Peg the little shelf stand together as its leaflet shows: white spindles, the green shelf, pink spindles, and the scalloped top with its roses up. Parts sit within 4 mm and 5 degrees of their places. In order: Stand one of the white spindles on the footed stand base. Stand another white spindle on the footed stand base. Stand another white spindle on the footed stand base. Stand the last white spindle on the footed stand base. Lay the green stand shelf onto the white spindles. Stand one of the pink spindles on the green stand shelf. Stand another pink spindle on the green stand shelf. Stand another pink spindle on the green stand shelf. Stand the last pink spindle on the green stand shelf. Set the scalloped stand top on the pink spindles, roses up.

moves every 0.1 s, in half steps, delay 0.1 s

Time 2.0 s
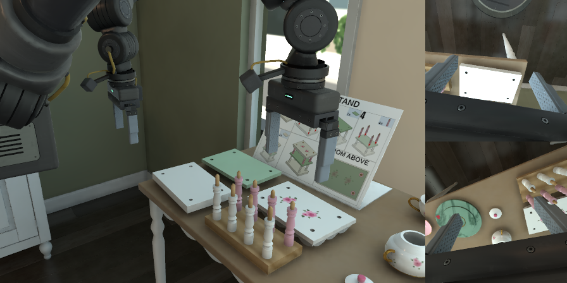C523 R537566380500600500450500587110e498474336 L449586463500600500451500587110e446494519

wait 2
R500500494
R501498485501498498500
R503498475503496499500
R502498467503494499500
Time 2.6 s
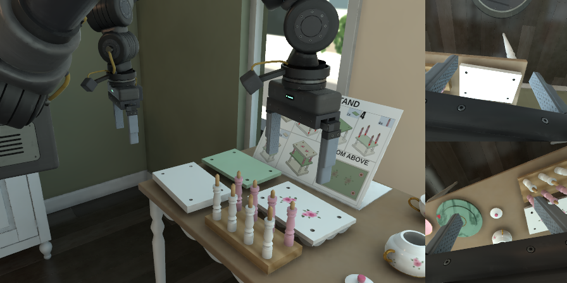C523 R538566379501600500450500586110e498474335 L449586463500600500451500587110e446494519

R501500458503492499500
R499502451505490498500e477506453
R498504444507488498500e472510445
R493508438508484496500e469518439
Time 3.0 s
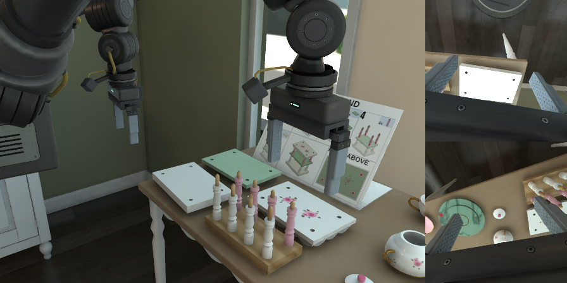C523 R538566370501600504445498583110e495475327 L449586463500600500451500587110e446495519

R490516436508482496500e469526435
R485524437510480497500
R479532441511476500500
R475540448511472498500
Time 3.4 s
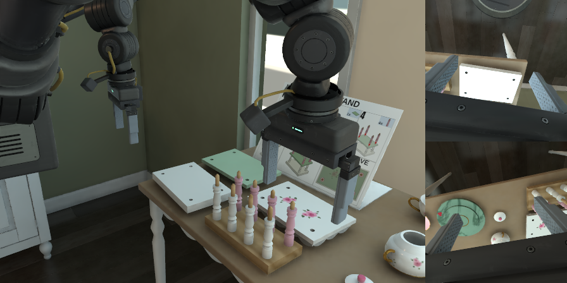C523 R535570357502599511434494575110e488480313 L449586463500600500451500587110e446495519

R469550456513468499500
R465560468518462498500
R461566483520458499500
R458574504520452497500
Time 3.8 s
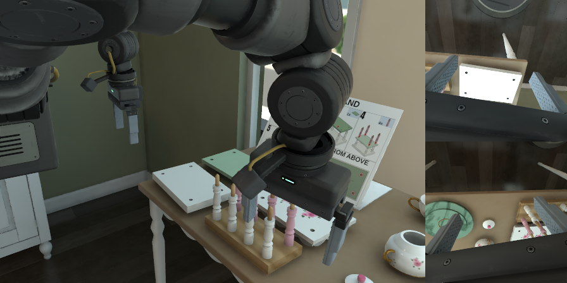C523 R529580349500598522418487556110e482493299 L449586463500600500451500587110e446495519

R455578524522446493500e491594460
R453580544524440492500e500608466
R450576565527436491500e511614481
R448572581530430488500e520612497
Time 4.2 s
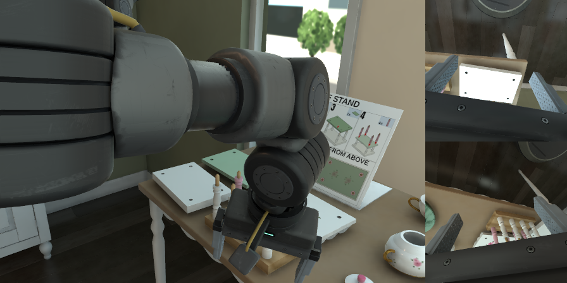C523 R520596355493593536403485518110e479512290 L449586463500600500451500587110e446495519

R448566598532424484500
R448554611531420480500
R444548622531414475500e552596543
R443534624532412471500e560578557
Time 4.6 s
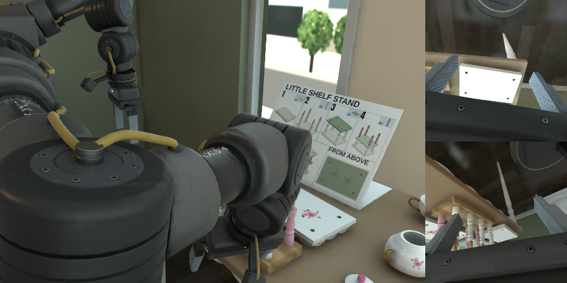C523 R511608372482586548405496470110e486535292 L449586462500600501451500587110e446494519

R441522628533406468500e571566574
R437514624532404465500e573558585
R440506610530406464500e573536591
R439502601529402462500e573518600
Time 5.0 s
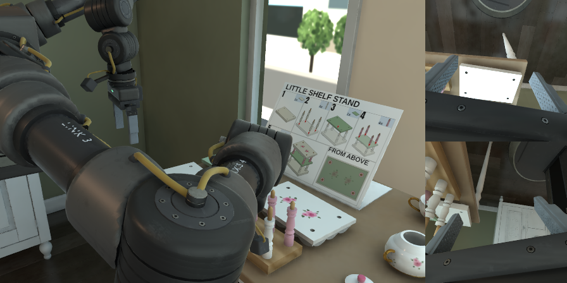C523 R498613400467580549450529418110e499549306 L449586463500600501451500587110e446495519

R442498585526402460500e572496604
R448496570524404460500e566484608
R456494554522406459500e559466605
R463494542520406458500e551454603
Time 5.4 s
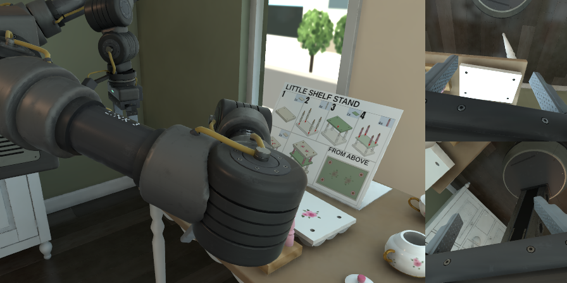C523 R487613416459583538521549415110e513550326 L449586463500600501450500587110e446494519

R474494529515408461500e544444604
R485496516510412461500e536434599
R495496507505416463500e526428595
R503494497503420465500e518420588
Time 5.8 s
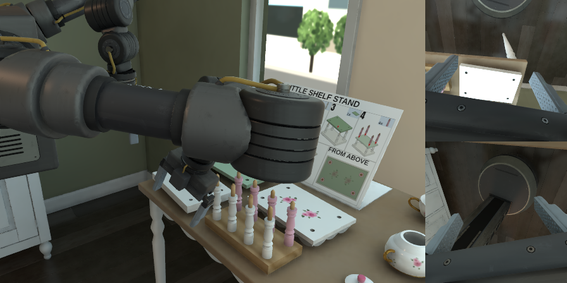C523 R483612421465591521578541453110e523539347 L449586463500600501451500587110e446495519

R512494490498424465500e511420583
R521492484497432469500e500422573
R526490482493438472500e498426563
R532486482491442473500e493428559
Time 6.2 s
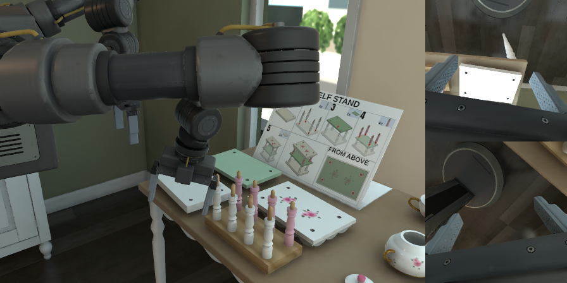C523 R485611419480598505598520499110e525524363 L449586463500600500451500587110e446495519

R532486482489450477500e489436553
R532484482489456479500e487440546
R530482482490462481500e486446537
R528486483490468486500e486456531
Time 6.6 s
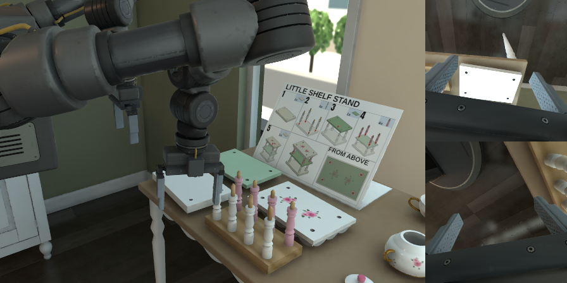C523 R492608416496600494595506532110e523510374 L449586463500600500451500587110e446494519

R522488487492476488500e489464524
R518490492493482491500e490472520
R511492493496488494500e491480512
R506496496497494497500
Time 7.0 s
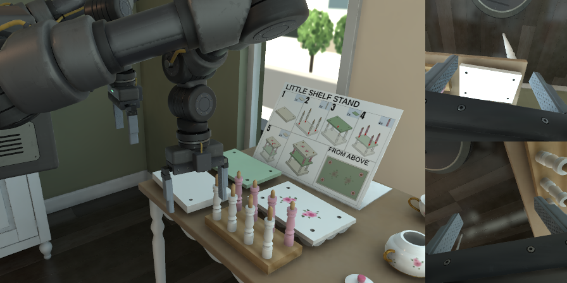C523 R496606413505599489588501547110e521503379 L449586463500600500451500587110e446495519

hold
hold
hold
R501492509504500501460 L496500518500498500500
R502482518507498503460 L492498540500494500500
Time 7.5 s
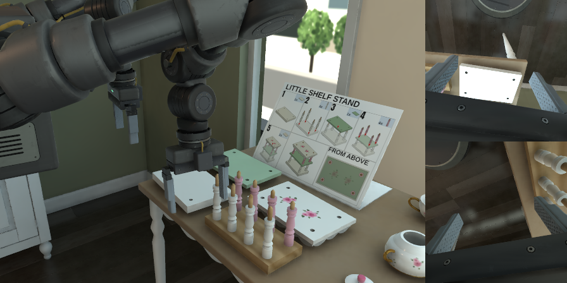C523 R497606413506599488588500548110e520501380 L449586463500600500451500587110e446495519

R503474531512498507460 L489496564497482501500
R503472537516496508460 L486496578496470500500
R503476537514498507460 L486498578493462502500
R504484529509498505465 L488498566495460502500
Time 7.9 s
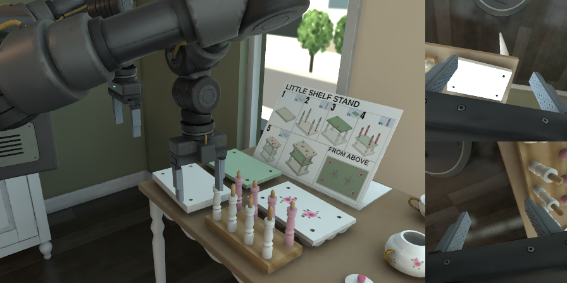C523 R497601418503600496587500550076e520499375 L447586474500600499441501581110e439495531

R502494518505500504500 L490498556495460502500
L492498550496460500500
L494498545496460500500e452502548
L494498545495460502500
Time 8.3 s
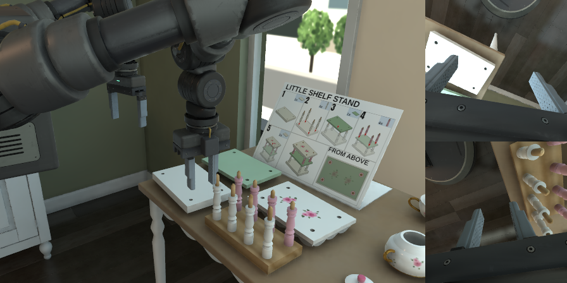C523 R498599422500600500587500550041e520499373 L445585485500600495423503564110e429498546

L493498542495460502500
L493498542495460502500
L493498542496462500500
L493498542496460500500
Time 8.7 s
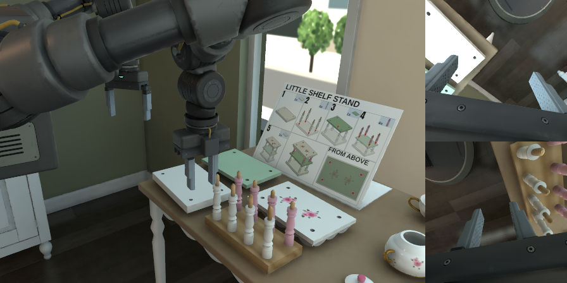C523 R498599422500600501587500550041e520499373 L444585495501600491407504536110e419499555

L493498540495460502500
L493498540493460502500
L495500543493462502500
L494500545496460500500
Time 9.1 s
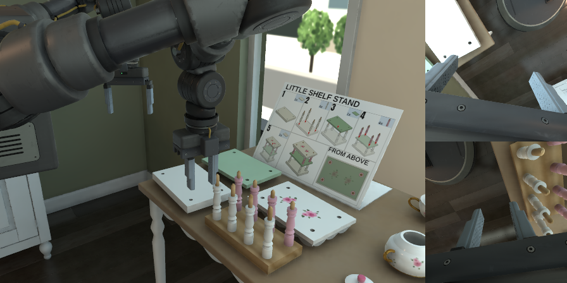C523 R498599422500600501587500550041e520499373 L443585502502599488401504513110e409502562

L493498547495460502500e446506525
L493498548495460502500
L491498552496460500500
L491498559496460500500
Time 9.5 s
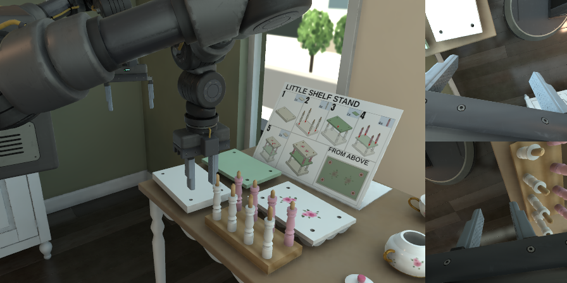C523 R498599422500600501587500550041e520499373 L441584512505599484402502481110e397504568

L490498571496462500500
L488498579496466500500
L489500570497476501500e437502513
L490500554499486502500e456486505
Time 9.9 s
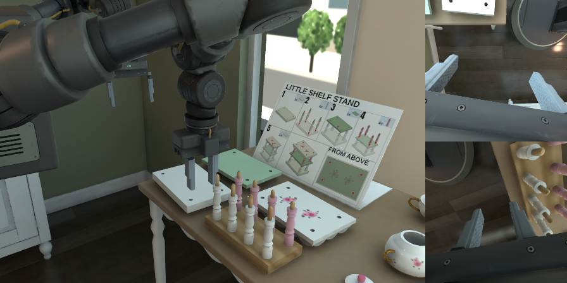C523 R498599422500600501587500550041e520499373 L439584526509598483410501456110e383508573

L495498530
hold
hold
hold
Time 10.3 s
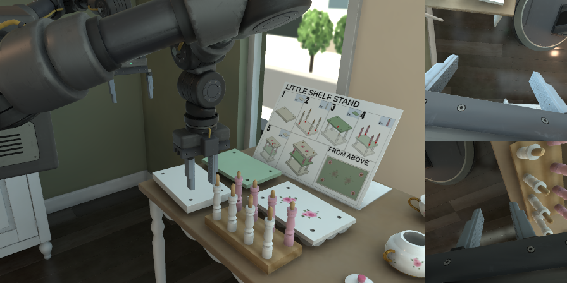C523 R498599422500600500587500550041e520499373 L438584533510598483413500450110e378506573

hold
L500500500 B503500505
B512500519
B522501537
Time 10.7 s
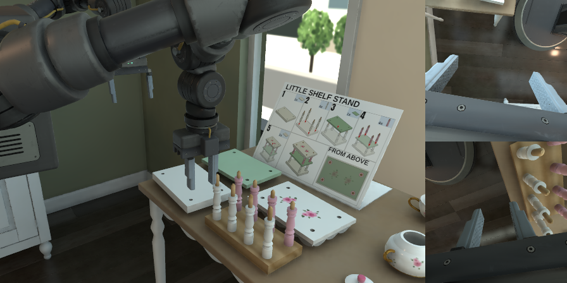C523 R498599422500600500587500550041e521499374 L438584533510598483413500450110e378506573

L502504507 B528501547
R502502510 L500506509498500499500 B527501545
B519501531
L496496494
